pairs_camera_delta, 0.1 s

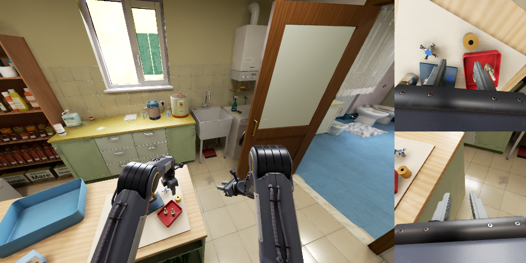R 144 326 796, -51 26 82, 75 -33 57, 34. L -158 355 800, 0 86 50, 64 39 -67, 49. Base. Camera 823, 0 -86 -51

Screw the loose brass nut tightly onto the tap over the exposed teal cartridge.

R: position x=+0 y=+0 z=+0 rotation rx=+0.0 ry=+0.0 rz=-0.1 | L: position x=+33 y=+22 z=+14 rotation rx=+0.0 ry=+0.1 rz=-0.2 | base forward=+0 left=+0 turn_left=+0.0
